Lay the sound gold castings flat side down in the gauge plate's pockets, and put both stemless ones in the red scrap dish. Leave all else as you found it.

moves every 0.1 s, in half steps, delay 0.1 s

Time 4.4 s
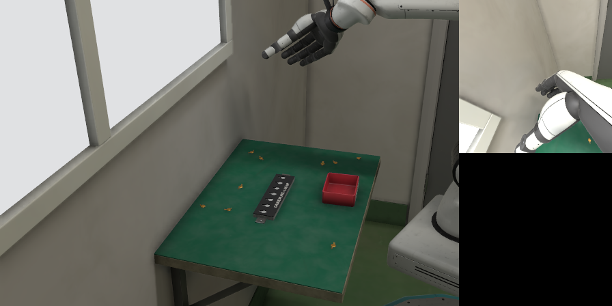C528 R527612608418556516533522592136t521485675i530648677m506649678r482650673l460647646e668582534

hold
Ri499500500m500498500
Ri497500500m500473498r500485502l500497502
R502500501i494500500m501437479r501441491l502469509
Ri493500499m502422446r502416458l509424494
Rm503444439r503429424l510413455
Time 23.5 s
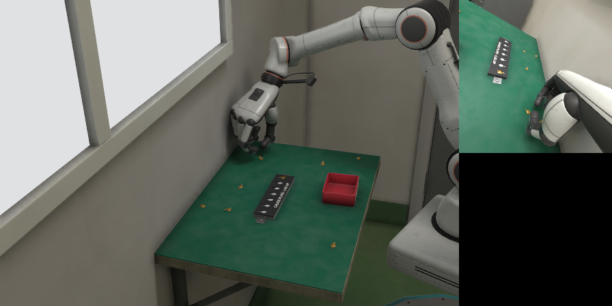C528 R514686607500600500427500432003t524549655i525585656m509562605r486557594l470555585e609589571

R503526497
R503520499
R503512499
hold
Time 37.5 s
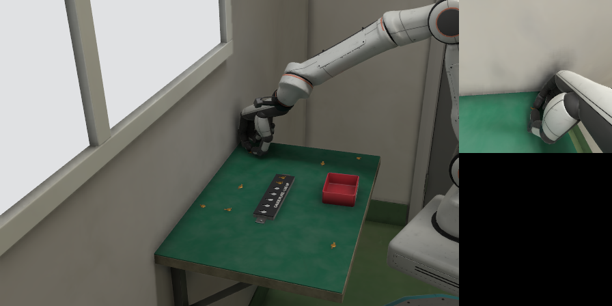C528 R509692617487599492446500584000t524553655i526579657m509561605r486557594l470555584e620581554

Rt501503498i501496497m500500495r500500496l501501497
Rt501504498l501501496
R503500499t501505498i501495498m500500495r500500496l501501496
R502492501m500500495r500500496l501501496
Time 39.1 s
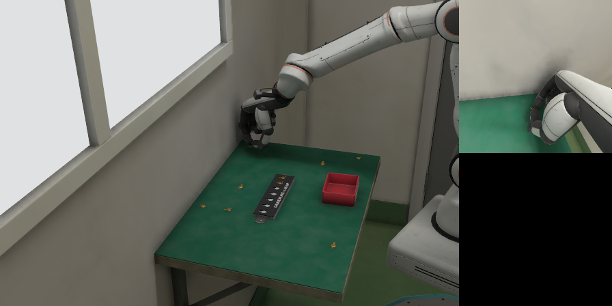C528 R510685615487599492449500586000t524553654i526579657m509562595r486559584l469558576e623580552

R524484413498530499500t501503499i501496498l501500500
R526488403501534498500m500500499r500500499l501500499
R528494399499536497500t501504498m500501497r500501497l500501498
R527498401499534497500t500505498i501495498m500501496r500501496l500501497
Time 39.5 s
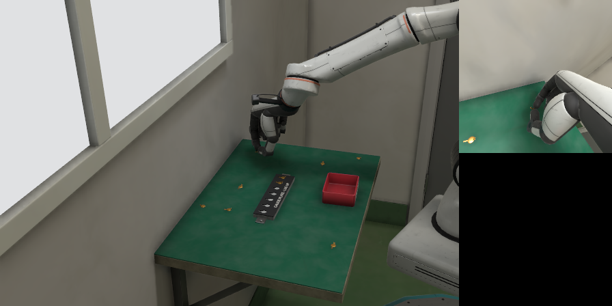C528 R515682596484599496471499596000t525553655i526578657m509562595r486559585l470558576e630578546

R529502402499534497500m500501496
R527504401497534497500r500501497l500501498
R526506403497534497500m500500498
R524510413497530497500
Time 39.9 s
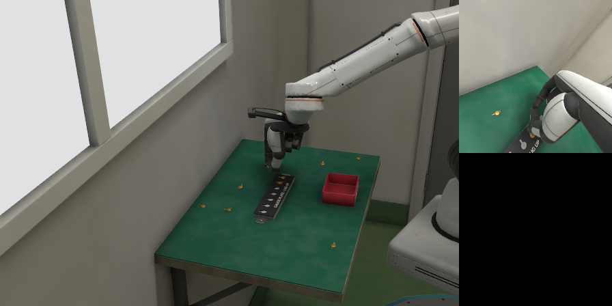C528 R521682575483599500497499600000t524553655i526578657m509564590r486560581l469559573e632578543

R522514425497526497500
R515516448497518497500
R511516468496510499500
hold
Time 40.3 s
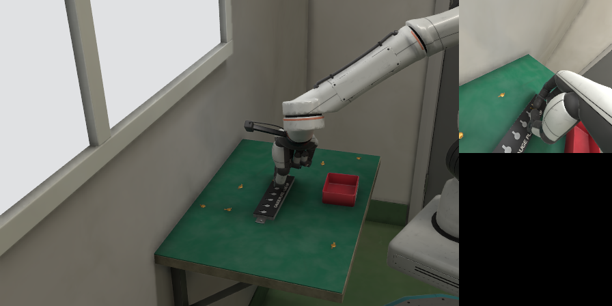C528 R524685561484599503515499599000t524553655i526578657m509563589r486560580l469559573e627579541

R503502497
Rr499501499l501500499
Rt500503499i500497498m500500501r500501500l501500500
R502502501m500500503r500499502l501499502
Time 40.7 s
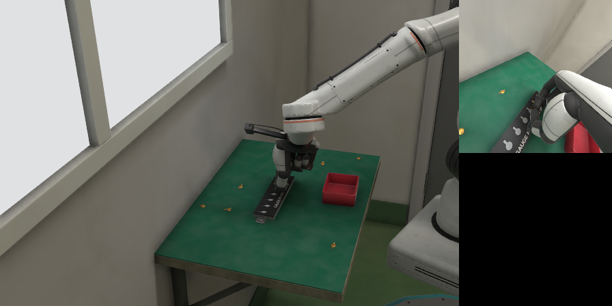C528 R525686560484599502515500599000t524553655i526578657m509563589r486561580l469559572e626579540

R499508502500502500500m500499504r500499504l501498504
R495514502m500499504r500499504
R496512500m500499503r500499503l501499503
R502506501
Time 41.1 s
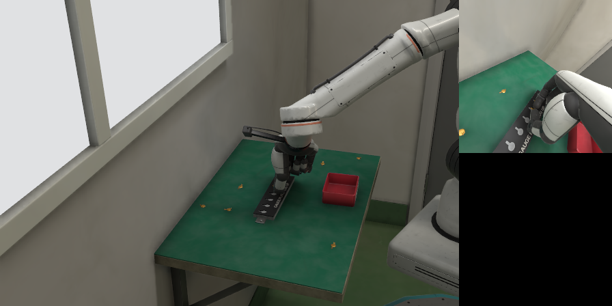C528 R524688560485599502516500599000t524553655i526578657m510562594r486560584l469557576e625579540

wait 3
Rm500500502
Rt500502499i500498499m500500501
Rt500501500i500499500
Rt500499500i500501500m500500499
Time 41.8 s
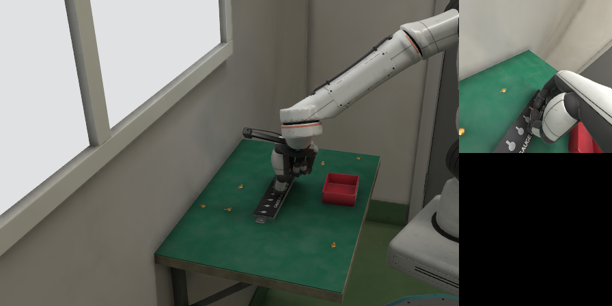C528 R524689560484599502516500599000t524553655i526578657m510562596r486559585l470557577e624579540

Rt500498500i500502500
Rt500497500i500503500
Rt500496500i499505500m500500503r500500503l500499502
Rm499500507r500498504l501498504
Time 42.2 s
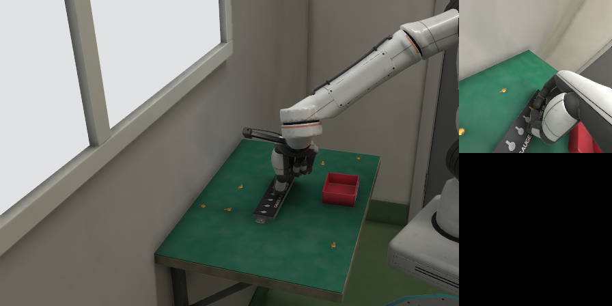C528 R524688560484599502516500599000t524551655i526580657m510562595r486559585l470557577e624579540

Rm499500507r500497505l501498504
Rm499500506r500498504l501499503
Rr500500503l500500503
Rm500501503r500500502
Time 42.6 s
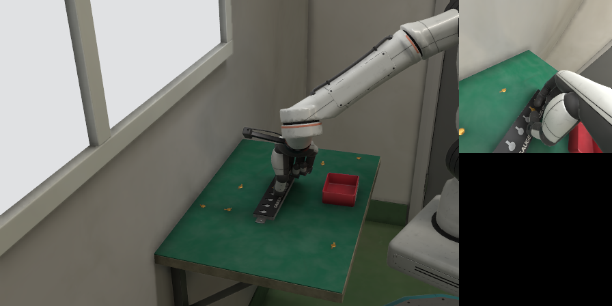C528 R524688560484599502516500599003t524548655i525585657m509561602r486556590l470555582e624579540

Rm500501502r500501502l500500502
hold
Rm500500501
hold
Rr500500501
hold
R501500503
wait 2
